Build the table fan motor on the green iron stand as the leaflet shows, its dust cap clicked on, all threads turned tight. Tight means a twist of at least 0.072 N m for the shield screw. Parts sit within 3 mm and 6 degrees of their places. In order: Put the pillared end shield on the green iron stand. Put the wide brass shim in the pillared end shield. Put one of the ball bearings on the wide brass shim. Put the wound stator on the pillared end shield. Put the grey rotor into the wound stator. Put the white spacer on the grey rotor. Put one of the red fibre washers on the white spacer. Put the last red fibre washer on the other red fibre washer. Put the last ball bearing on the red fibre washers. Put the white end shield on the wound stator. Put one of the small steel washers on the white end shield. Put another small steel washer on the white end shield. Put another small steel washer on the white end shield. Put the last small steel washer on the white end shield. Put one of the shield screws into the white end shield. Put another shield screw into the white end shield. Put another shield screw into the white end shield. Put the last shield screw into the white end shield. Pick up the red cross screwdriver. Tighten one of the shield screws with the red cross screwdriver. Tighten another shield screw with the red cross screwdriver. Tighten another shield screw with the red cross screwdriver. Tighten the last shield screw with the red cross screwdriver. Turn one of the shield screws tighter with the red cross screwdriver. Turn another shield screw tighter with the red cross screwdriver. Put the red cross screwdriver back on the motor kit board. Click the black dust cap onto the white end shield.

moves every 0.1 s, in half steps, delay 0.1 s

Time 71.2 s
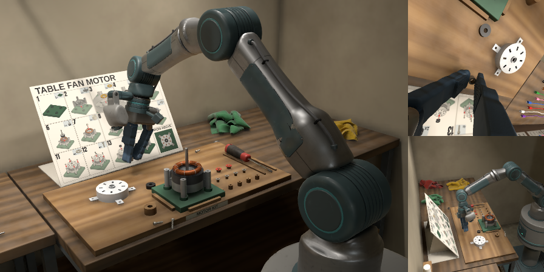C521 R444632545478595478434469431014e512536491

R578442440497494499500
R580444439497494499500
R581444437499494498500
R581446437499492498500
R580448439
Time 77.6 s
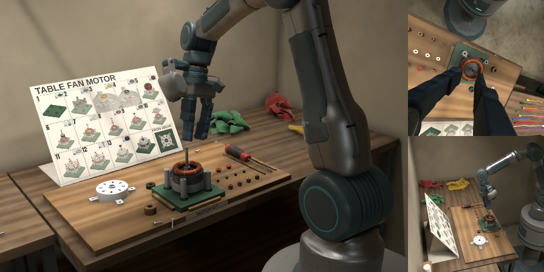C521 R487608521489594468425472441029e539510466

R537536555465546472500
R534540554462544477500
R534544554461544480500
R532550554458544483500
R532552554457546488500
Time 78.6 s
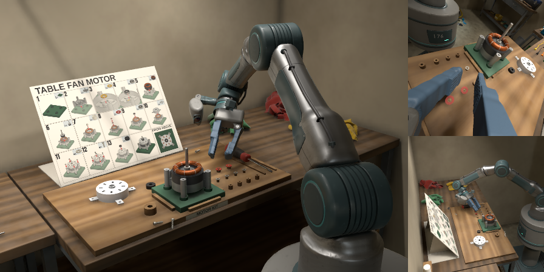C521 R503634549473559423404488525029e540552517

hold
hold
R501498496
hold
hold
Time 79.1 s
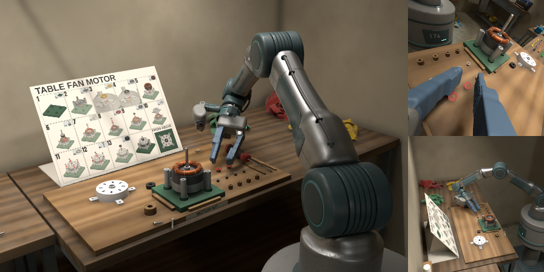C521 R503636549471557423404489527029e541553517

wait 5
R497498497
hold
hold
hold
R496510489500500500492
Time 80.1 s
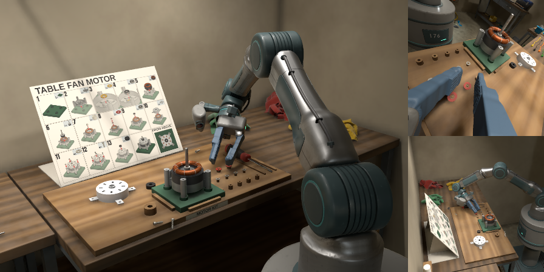C521 R503636549471557423404489527029e541553517

R493520481
R494524483500498500500
R497516492
R499512498
R499506498
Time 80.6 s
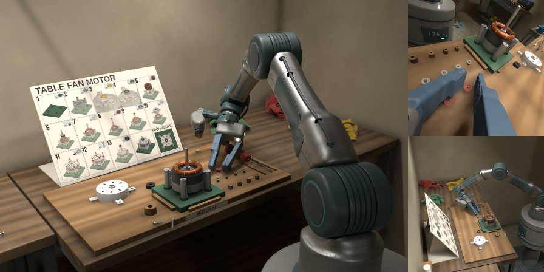C521 R502641547472557423404489527021e540554518

R499502496
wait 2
R501498496
R502498495500500500493
hold
R501498497
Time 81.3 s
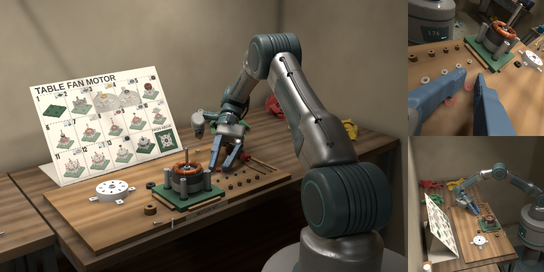C521 R502642547472557423404489527021e540554518

hold
R499496498
R498482494500500500497
R496464489500498500500
R486444473500494500500
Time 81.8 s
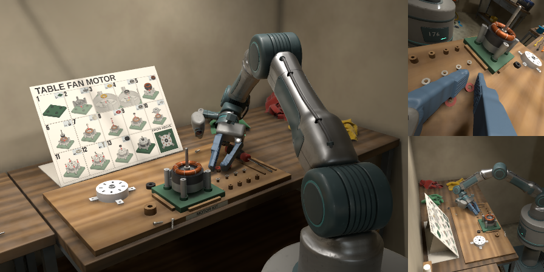C521 R502640547472557423404489527016e540554518

R473434454500490500500
R463424439500486500500
R460422431500484500500
R457424428500482500500
R457428426500482500500
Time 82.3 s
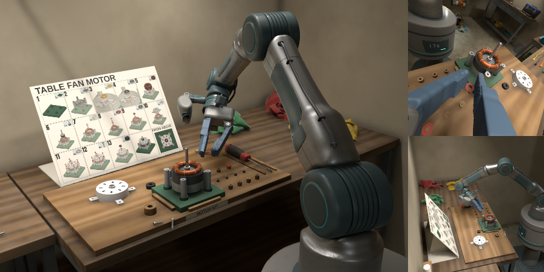C521 R495623534480557420402489516016e536541508

R457432426500482500500
R460438429498484501500
R466454440498486501500
R474472456498490501500
R487488475
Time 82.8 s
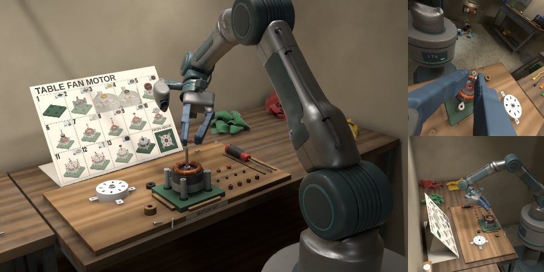C521 R485609517492557419401489502016e529530494

R497494491
hold
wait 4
R502498499
hold
hold
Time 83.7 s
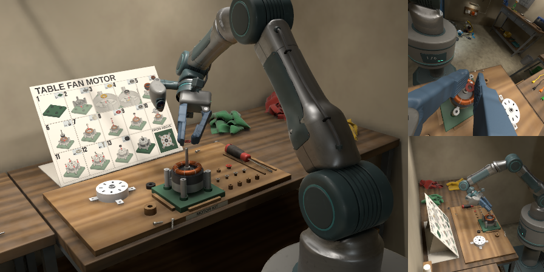C521 R484608516492557418401489501016e528529493

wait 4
R499500492
R498504484
R497504480
R498504482
R497504486
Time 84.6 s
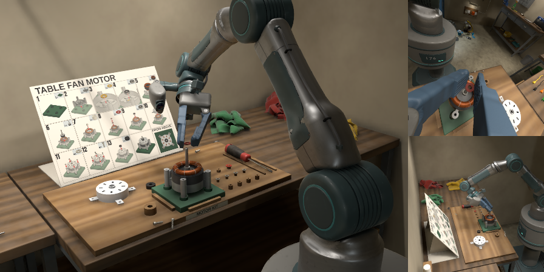C521 R484609514492557418401489501016e528528492

R499506490
R500506494
R501506496
R501506496
R501506497
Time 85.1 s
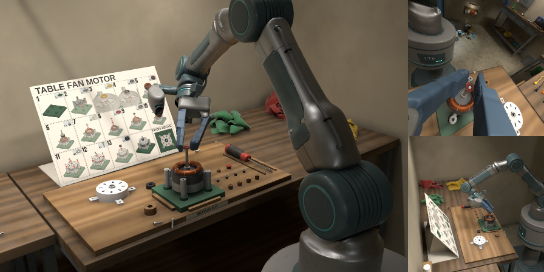C521 R483611512492557418401489501016e528528491

R500504500
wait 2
R501498497
hold
R501506497
R501518497
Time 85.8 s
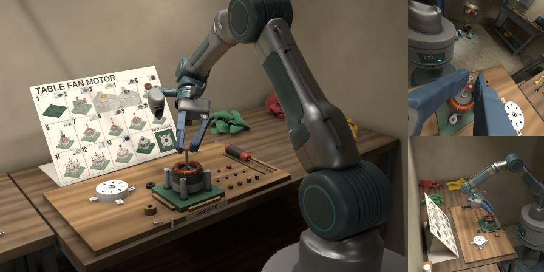C521 R483612512492557418401489501016e528528492

R501526497
R501524497
R501514497
hold
hold
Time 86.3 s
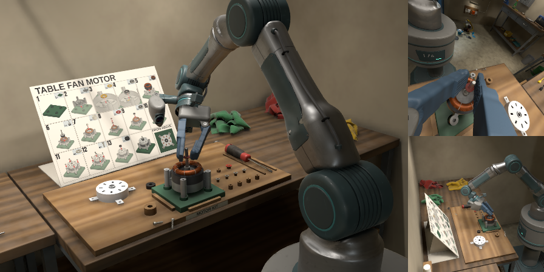C521 R483617512492557418401489501016e527530493

hold
R500498500502500499508
hold
hold
R501498497
hold
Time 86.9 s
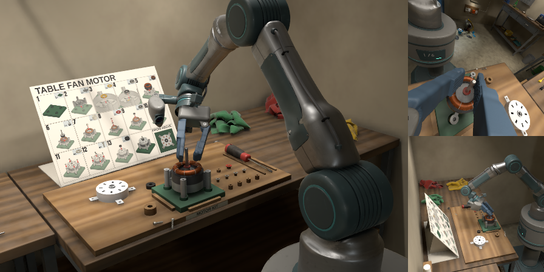C521 R483617512493557418401489501024e527530493

hold
R501482497
R502462499500500500505
R506440506501502502500
R515434518500508500500
R531462546500516500500
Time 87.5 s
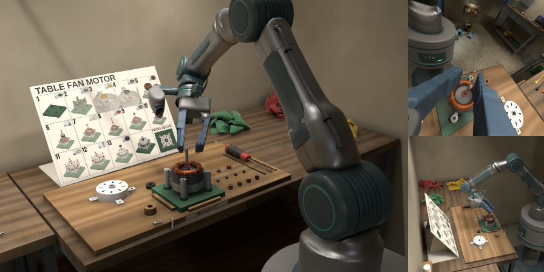C521 R484608513491558419401489503029e529527491

R547500572500526500500
R554530587498530501500
R556540586498530501500
R553548583500528500500
R552554579502528499500
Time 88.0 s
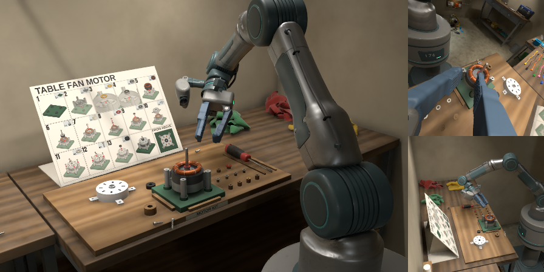C521 R497614534472557423404489527029e539534502

R549558576502528499500
R548562574502526499500
R544566569502524499500
R538566559500522500500
R525558540500516500500
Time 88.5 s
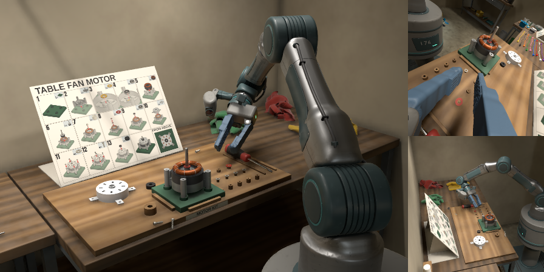C521 R507628551457557430412489546029e547544512

R514546522502508499500
R505526509
hold
hold
hold
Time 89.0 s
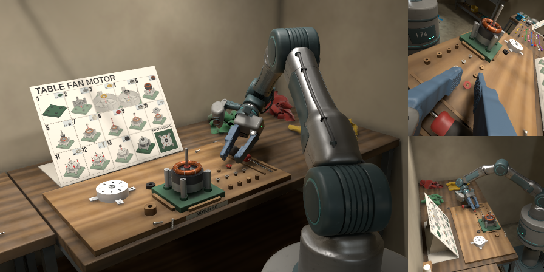C521 R510637556453557433414489550029e550551518

hold
hold
R499496496
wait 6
R494510489500502500492
R491522482
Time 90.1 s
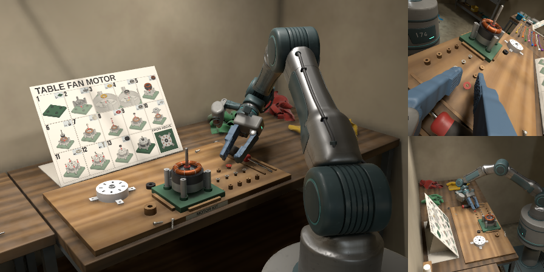C521 R510636556453557433414489550029e550551518

R492524484
R497516492501500502500
R499510498
R499506498
R499502498
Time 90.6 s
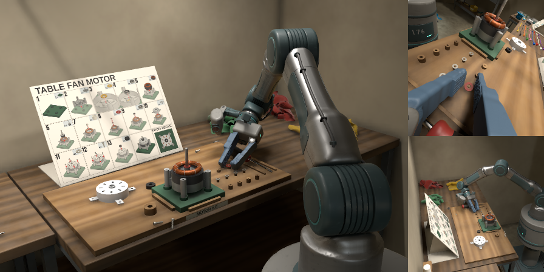C521 R509642554452557433415488551021e550551518

hold
hold
R501500497
R503500497500500500493
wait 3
R501496496
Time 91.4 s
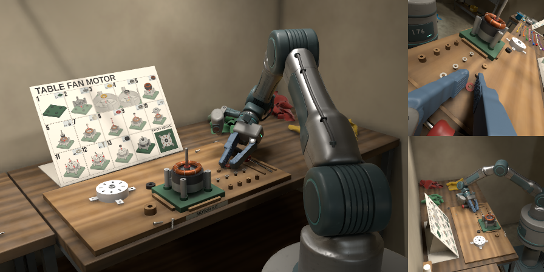C521 R509642554452556433415488551016e550552518

R497486492
R493470487
R482454473501496497500
R471444455499490498500
R458438441500488500500
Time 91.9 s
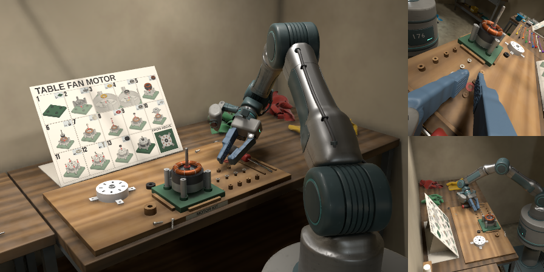C521 R507636550453557432414488550016e549548516

R453436434500486500500
R451434428500486500500
R451436428500486500500
R451438428500486500500
R451440428500486500500
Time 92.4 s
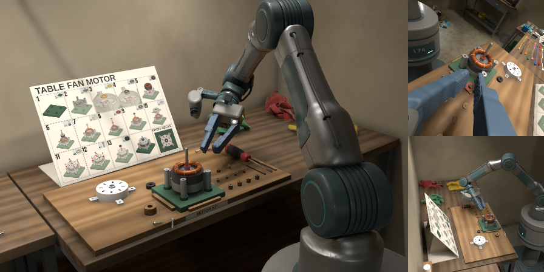C521 R495620534462557428409488539016e542534503

R451442428498486501500
R455448433498486501500
R464464447498488501500
R475478460500492500500
R486490478
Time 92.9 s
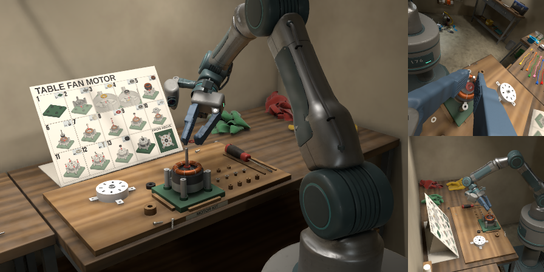C521 R485609518471557423405489528016e536525492

hold
hold
hold
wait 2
R502498499
hold
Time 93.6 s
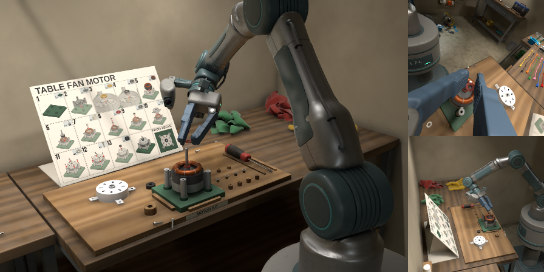C521 R483608517471557423405489528016e535524490

hold
R501498497
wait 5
R499500492
R496502484
R495504481
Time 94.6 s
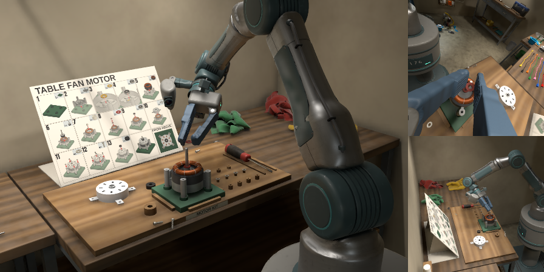C521 R483608516471557423405489528016e535524490

R493504481
R495504487
R497506491
R498506494
R499506496
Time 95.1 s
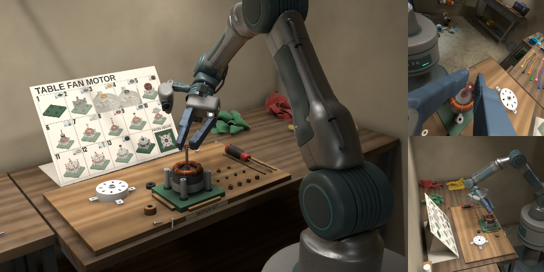C521 R482610513471557423405489528016e535523488

R499506496
R501506497
hold
R502500499
hold
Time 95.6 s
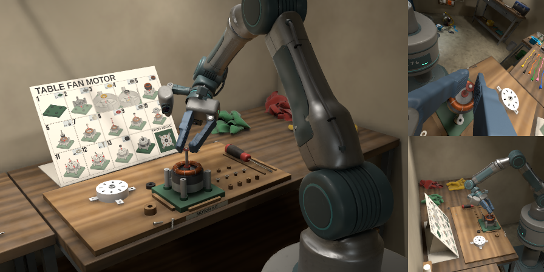C521 R482612513471557423405489528016e534524489

hold
R499512498
R499526498
R499528498
R501520497
R501508497501500502500
